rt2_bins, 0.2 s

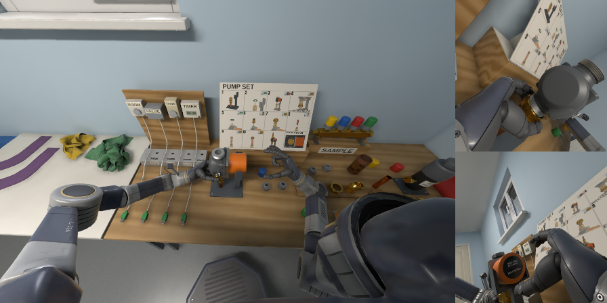R 421 -264 201, 27 96 0, 68 -19 71, 89, tips 15 -5 124, 24 99 125, 6 98 126, -10 40 66, -21 39 59. L 474 -76 128, -56 -83 0, -83 56 0, 49, tips 14 -16 124, 25 -81 125, 5 -79 125, -10 -42 56, -22 -42 51. Base. Head -14 49. Camera 109 -21 693, 64 -16 -75, -25 -97 0

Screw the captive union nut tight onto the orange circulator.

0 128 128 128 128 128 128 20 128 128 128 128 128 128 128 128 128 128 128 128 128 128 128 129 128 129 129 128 134 165 128 128 128 128 128 128 128 128 128 128 128 128 128 128 128 128 128 128 128 128
